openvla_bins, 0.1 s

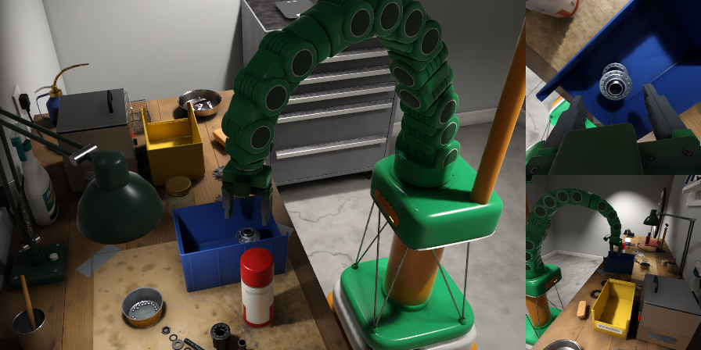R -35 87 1132, -2 84 54, -96 -17 22, 74. Camera 898, -1 -79 -61

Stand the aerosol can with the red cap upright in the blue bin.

129 122 110 128 132 132 245
